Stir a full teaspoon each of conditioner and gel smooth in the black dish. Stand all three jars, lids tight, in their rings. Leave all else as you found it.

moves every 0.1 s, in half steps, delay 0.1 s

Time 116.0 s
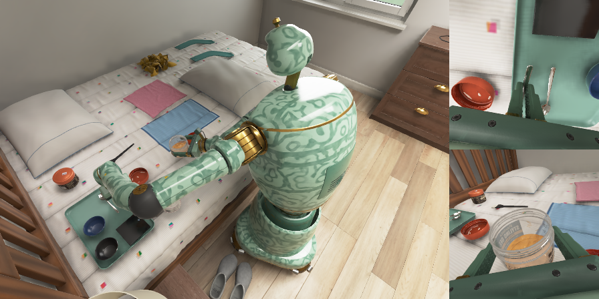C550 R441709439408527528523481595092e547683468 L393718375488598515420500441006e448635321

R508460559567518500500 L581450587508544500500
R508458557570518499500 L582450585508544500500
R508458557568516498500 L582452585508544500500
R509458555567516500500 L584452586510544500500
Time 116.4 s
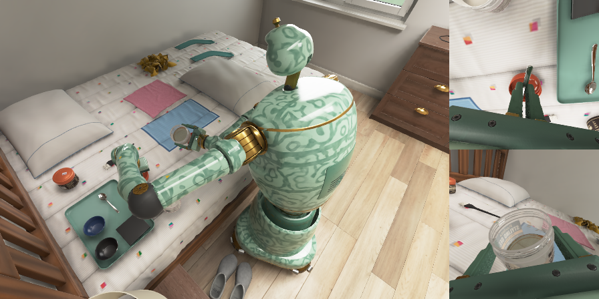C550 R442701450412511546532442575092e546681468 L408709390493597522406501465006e448632320

R509458555567518500500 L583450588510544500500
R509456553567518500500 L582450585508544500500
R508460547564516499500 L584450586508544500500
R506476530541510499500 L584450586508544502500e476534544
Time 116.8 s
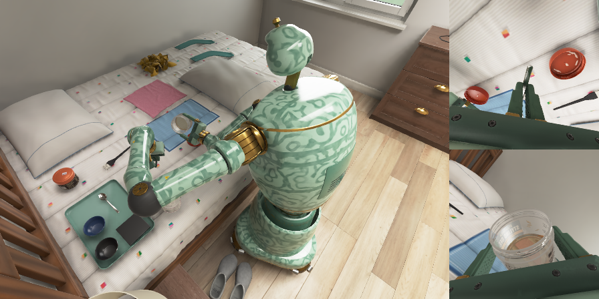C550 R444692461419485556539414533092e544678470 L425698408500596529400501497006e446636323

R502488511 L578454582510540502500e474532554
L554476573508526500500e476534554
L529504564507510497500
L514516560509502498500
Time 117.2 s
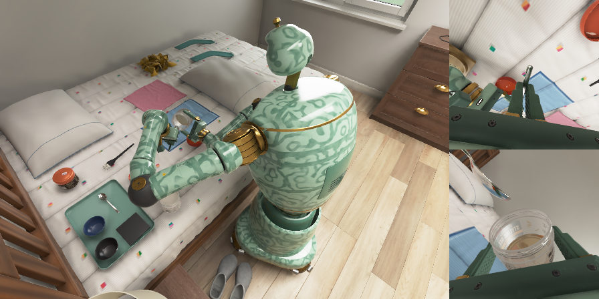C550 R444690464420479557539411522092e544677471 L439692425507594534402500520006e441643333

L513516554508500500500
L507510532
L502502511502498500500
hold
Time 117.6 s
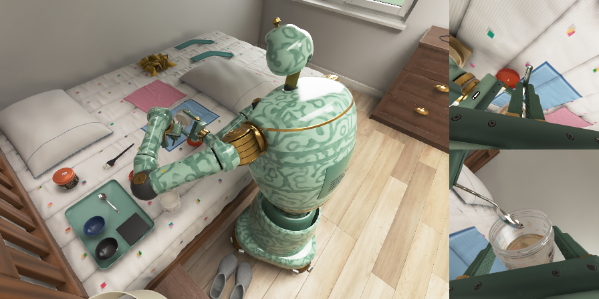C550 R444690464420479557539411522092e544677471 L441695434508592537402500521006e439650341

hold
hold
hold
hold
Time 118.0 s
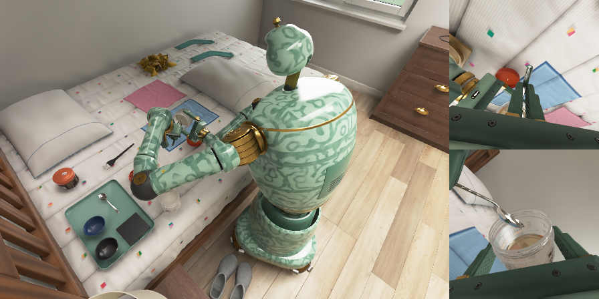C550 R444690464420479557539411522092e544677471 L440695434508592538402500520006e439650341

L505502515481500502500
L509506535462500506500
L510506547453502510500
L510504547455502511500
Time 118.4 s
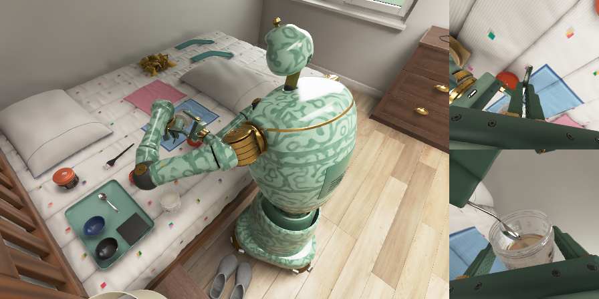C550 R444691464420479557539411522092e544677471 L441696439506598521402501520006e437652352

L511502545469500510500
L510506539
L508508528515500499500
L506506520539500492500
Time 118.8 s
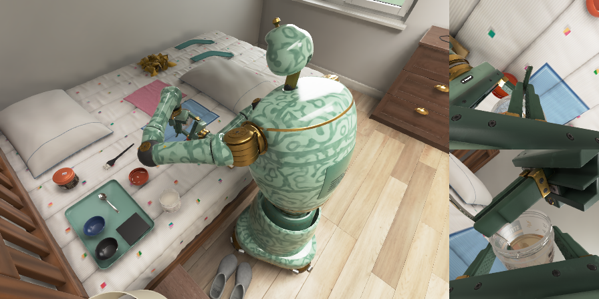C550 R444690464420479557539411522092e544677471 L443697448501600504402500520006e435651374

L504498517549500490500
L506492522549500490500
L505488524542500493500
L502488517530500494500
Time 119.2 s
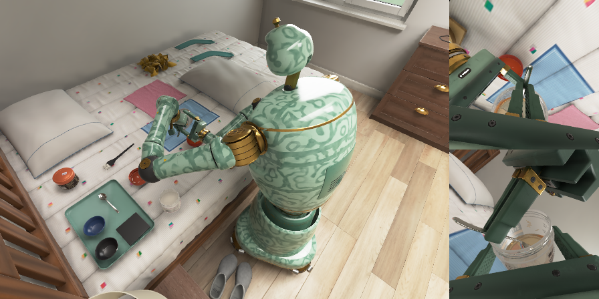C550 R444690464420479556539411522092e544677472 L444697452508593536402500520007e437658362

L492488488502500500500
L482492459472500506500
L481500457445500511500
L483506474434500512500
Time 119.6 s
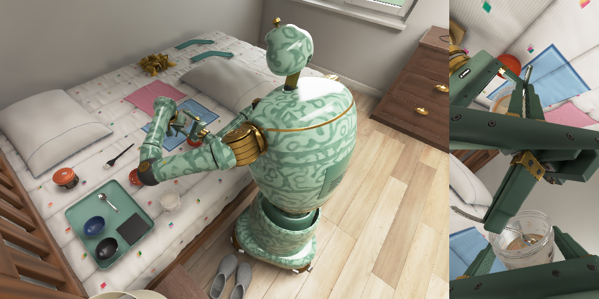C550 R444690464420479557539411522092e544677471 L442696447506597525402501520006e436655362

L488504497450500512500
L497502512478500508500
L504504517508500500500
L506502518532500493500
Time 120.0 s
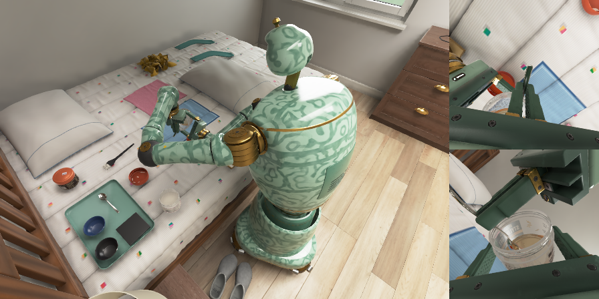C550 R444690464420479557539411522092e544677471 L440697448501600504402500520006e435651374

L505494515539500492500
L503486515534500493500
L504488519534500493500
L507492516534500493500
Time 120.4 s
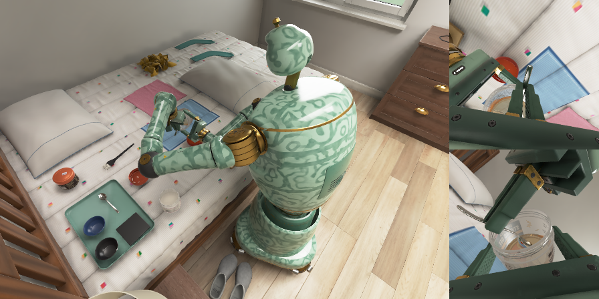C550 R444690464420479557539411522092e544677471 L441696453507594532402500520007e437657364

L511494486508500500500
L516494456478500506500
L520502453453500508500
L522508466440500512500
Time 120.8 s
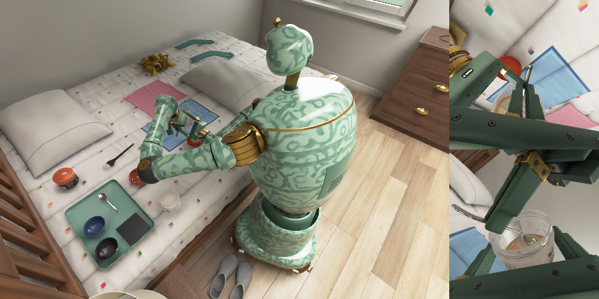C550 R444690464420479557539411522092e544677471 L444695448506596529402500520006e437657360

L514508493453500510500
L508504512
L504504517511500498500
L504502517532500495500
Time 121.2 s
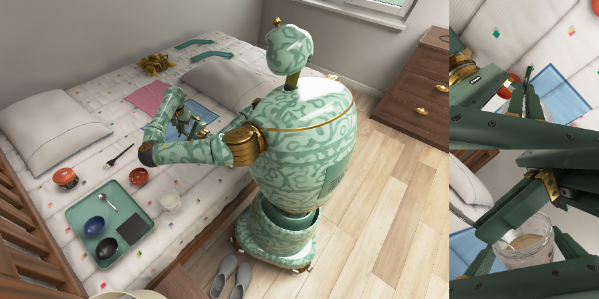C550 R444690464420479557539411522092e544677471 L446697447501600504402500520006e435652374

L503494515538500494500
L505486515534500493500
L506488520537500492500
L504492517534500493500
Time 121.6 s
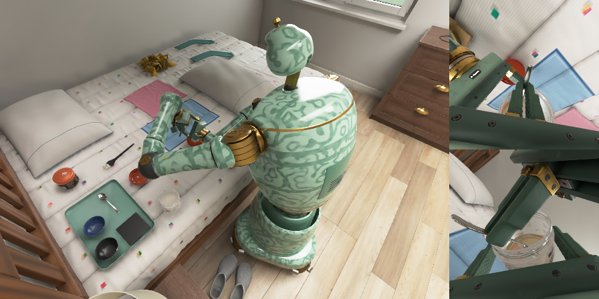C550 R444690464420479556539411522092e544677471 L447696451506595529402500520006e437657365

L492494488508500500500
L482496461476500505500
L480502461451500508500
L483510476440500512500
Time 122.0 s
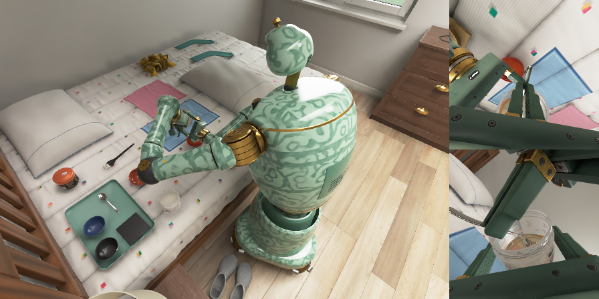C550 R444690464420479557539411522092e544677471 L444695446505597523402501520006e436655363

L490508498455502511500
L499506514
L506506518513500499500
L506506518539498492500
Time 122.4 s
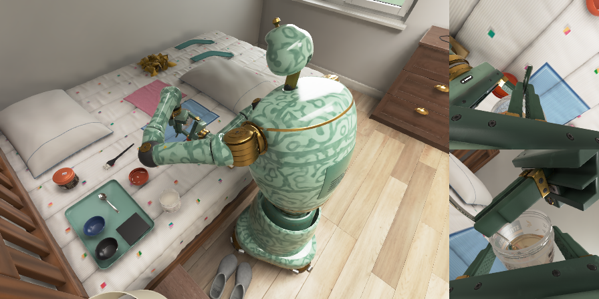C550 R444690464420479557539411522092e544677471 L443697448501600504402500521006e436652374

L506500520549500490500
L506494522549500490500
L505488524542500493500
L504488517534500493500e513524460
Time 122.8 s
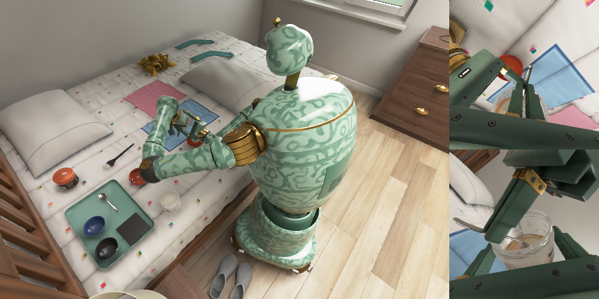C550 R444691464420479556539410522092e544677472 L444697452508593536402500520007e437659362

L499490494519500496500e511512459
L495494466
L489492446498500502500
L487494436491500502500
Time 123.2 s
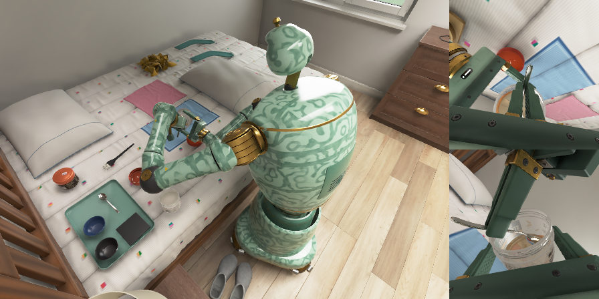C550 R444690464420479557539411522092e544677471 L443695447509588546402500520006e440660350

L486494432485500501500
L488492432485500501500
L492494453489500502500
hold
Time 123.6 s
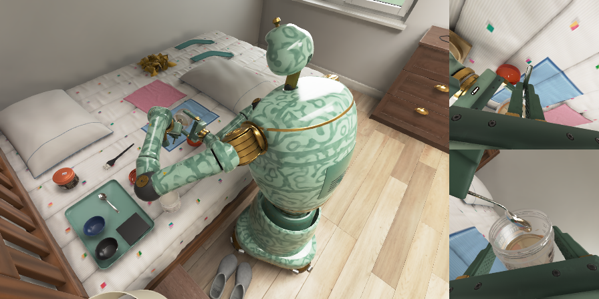C550 R444690464420479557539411522092e544677471 L441694435508592539402500520006e440654343

hold
hold
hold
hold
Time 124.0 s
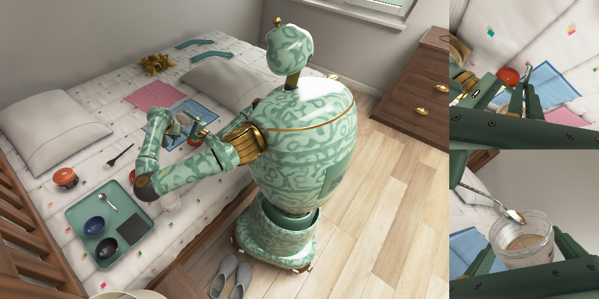C550 R444690464420479557539411522092e544677471 L440694434508592538402500520006e440653342

hold
hold
hold
hold
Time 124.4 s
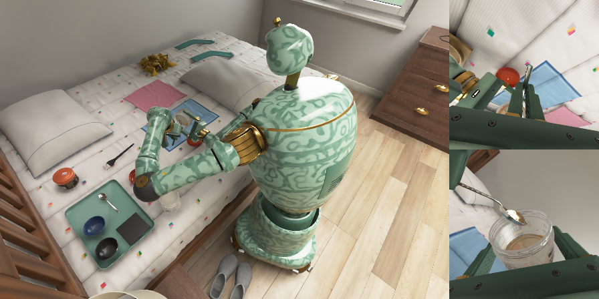C550 R444690464420479557539411522092e544677471 L440694434508592538402500520006e440653342

hold
hold
hold
L497492475498500502500
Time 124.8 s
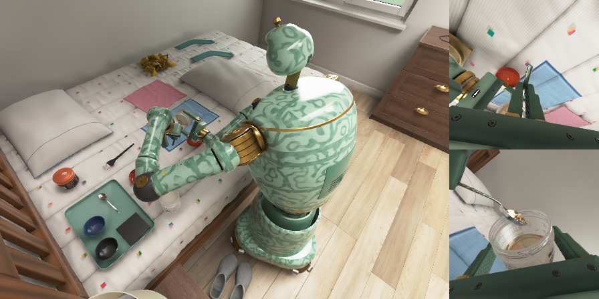C550 R444690464420479557539411522092e544677471 L440694434508592538402500520006e440653342

L493484449494500501500
L491482439494500501500
L485482435494500501500
L473474416492498500500
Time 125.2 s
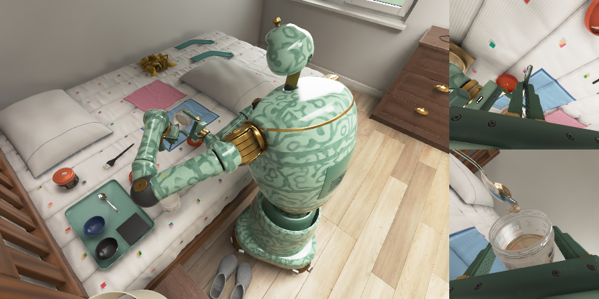C550 R444690464420479557539411522092e544677471 L439692424507594535402500520006e441647335

L460466391492494500500
L454462380494492501500
L452460379494492501500
L450460379494492501500e566406443
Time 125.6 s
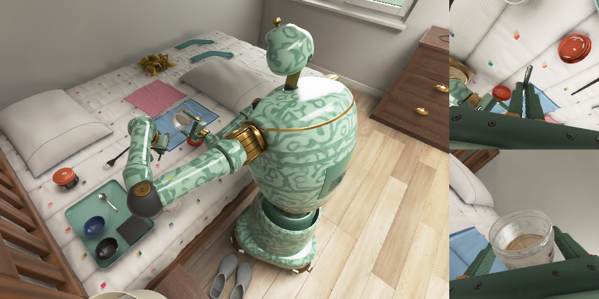C550 R444690464420479557539411522092e544677471 L429684399505595530401500515006e452623315

L450462379494492501500e563430454
L452462379492492500500
L453462377492494500500
L453464377492494500500
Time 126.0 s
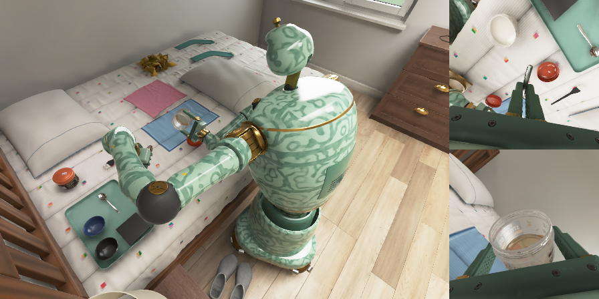C550 R444690464420479557539411522092e544677471 L420677376503597526401500510006e463612308

L453464377492492500500
L453464377492492500500
L452462379492492500500e518494492
L452462379492492500500
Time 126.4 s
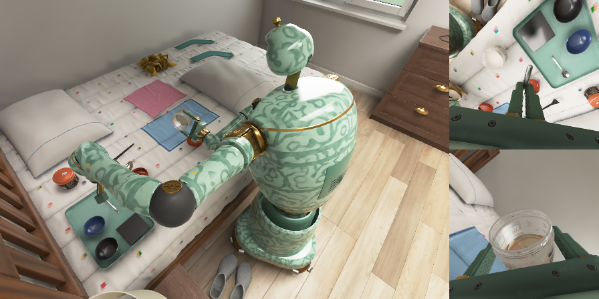C550 R444690464420479557539411522092e544677471 L410669350502598521400501505006e471606304

L452464379492494500500
L453464377492494500500
L453464377492492500500
L452464379492492500500
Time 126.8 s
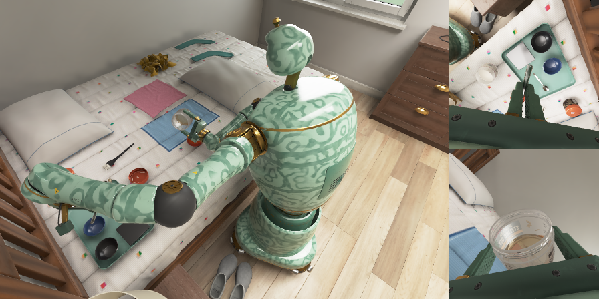C550 R444690464420479557539411522092e544677471 L399661325501598517400501500006e471606304

L453468386491492502500e451536520
L460490403492494500500e450550524
L471520426494494501500e453552520
L487558458
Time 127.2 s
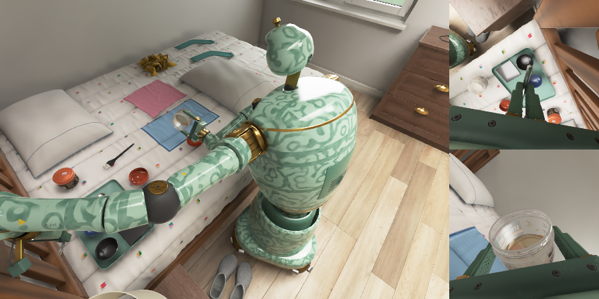C550 R444690464420479557539411522092e544677471 L390657301499599513400500494006e460614310

L495584485496500499500
L500594498
L500596502
L502596500
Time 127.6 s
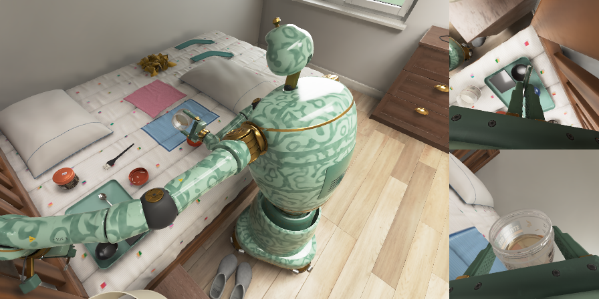C550 R444690464420479557539411522092e544677471 L389674299499599512400500494006e460619308

L502594500
L502594498
L500592498
L500592498
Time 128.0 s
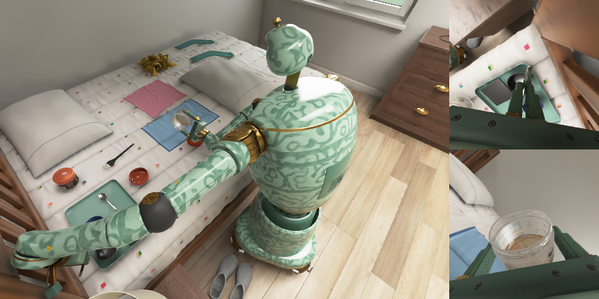C550 R444690464420479557539411522092e544677471 L389698299500599512400500494006e458626309

L500584498
L500552498
hold
hold
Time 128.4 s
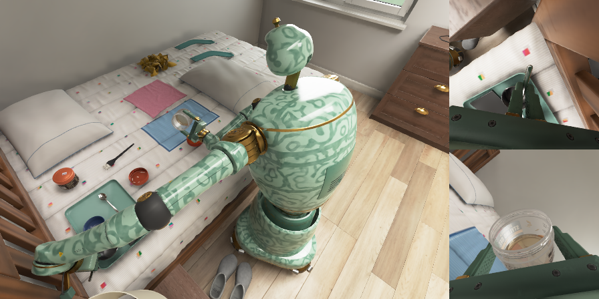C550 R444690464420479557539411522092e544677471 L389710298500599512400500494006e455631312

hold
hold
hold
hold
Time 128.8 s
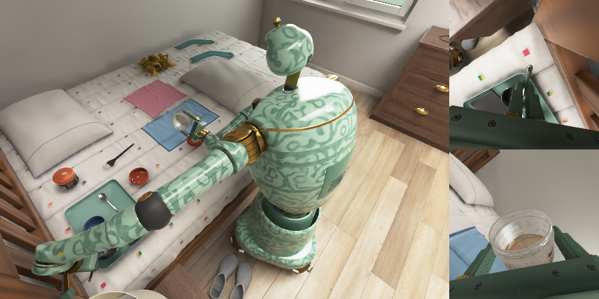C550 R444690464420479557539411522092e544677471 L389710298500599512400500494006e455631312

hold
hold
hold
hold
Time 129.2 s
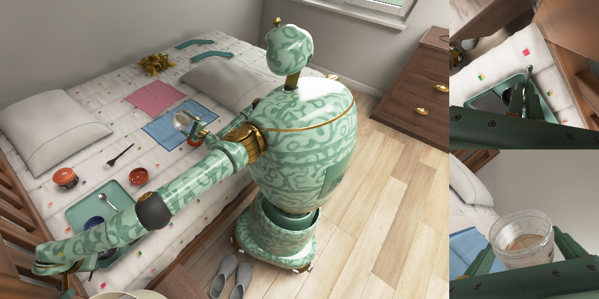C550 R444690464420479557539411522092e544677471 L389710298500599512400500494006e455631312

L505492497476500499500
L506482493450500495500
L503474495439500497500
L500476498439500497500
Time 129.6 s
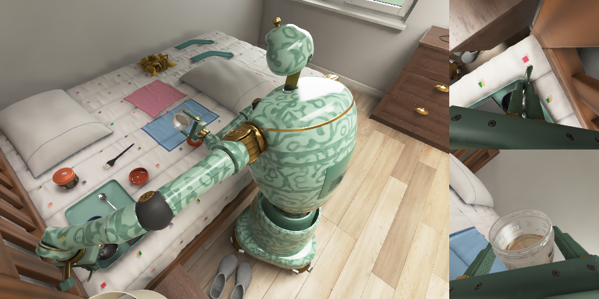C550 R444690464420479557539411522092e544677471 L390707298501599489400501494006e456627311

L501478504439500497500
L500482508439500497500
L501486515439500497500
L500490518438500495500
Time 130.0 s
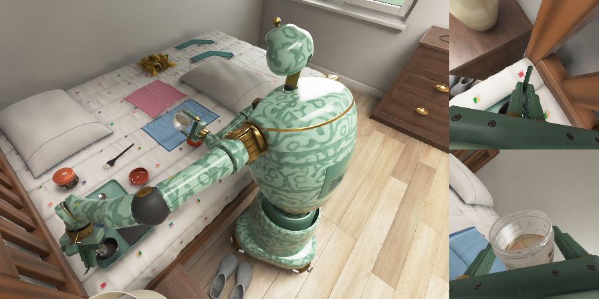C550 R444690464420479557539411522092e544677471 L390703299503585447400500494006e454627313

L501494523438500495500
L501498525442500496500
L502504519456500497500
L504512511472500498500
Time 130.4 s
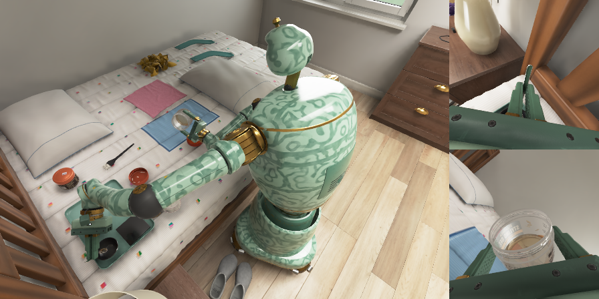C550 R444690464420479557539411522092e544677471 L389702304505556417400499494006e447637322

L503518505486500499500
L502518500
L502512498
hold
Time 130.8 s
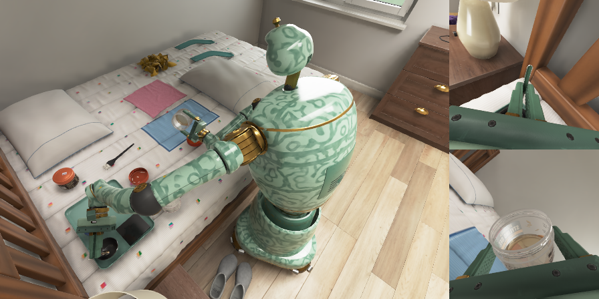C550 R444690464420479557539411522092e544677471 L390706304505548412400500494006e445644327

hold
hold
hold
hold
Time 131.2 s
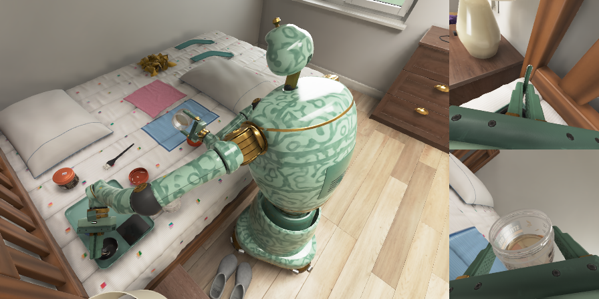C550 R444690464420479557539411522092e544677471 L390706304505548413400500494006e445644327

hold
hold
hold
hold
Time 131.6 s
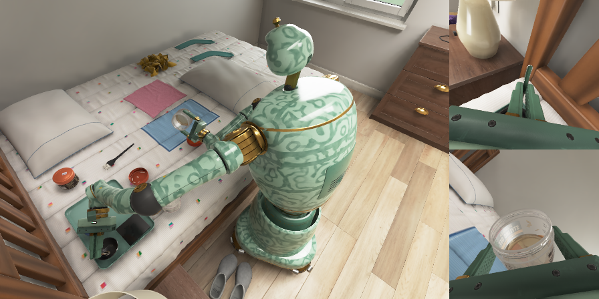C550 R444690464420479557539411522092e544677471 L390706304505548413400500494006e445644327

hold
L501496496504500499500
L501492486522500501500
L504488474544500503500
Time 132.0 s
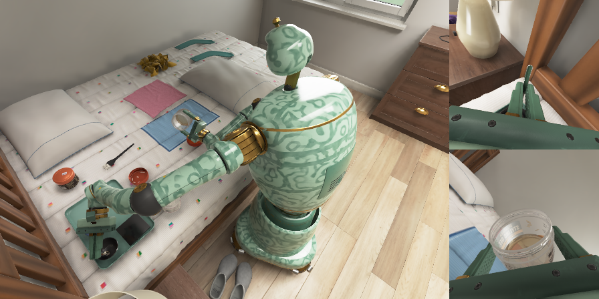C550 R444690464420479557539411522092e544677471 L390706304505551414400500494006e445643326

L504486470558500504500
L502490474561500503500
L501496478559500502500e538452459
L500498480558500504500e534466464
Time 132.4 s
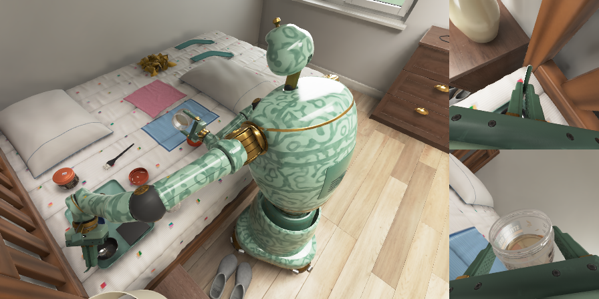C550 R444690464420479557539411522092e544677471 L390704298504580440400501494007e451630316

L503500484560500505500
L503502488554500504500
L499500494534500503500
hold
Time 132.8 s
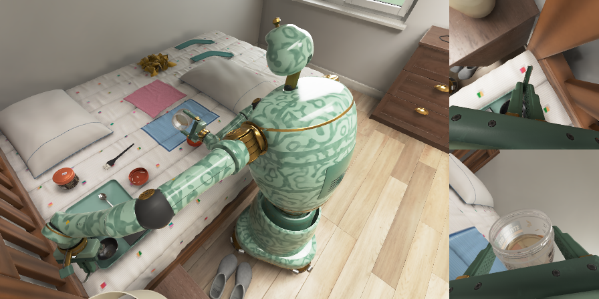C550 R444690464420479557539411522092e544677471 L390704295501598478400500494006e457625310

hold
hold
hold
hold
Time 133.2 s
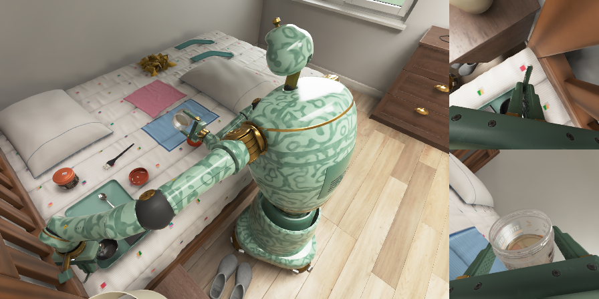C550 R444690464420479557539411522092e544677471 L390704295501598479400500494006e457625310

hold
hold
hold
hold
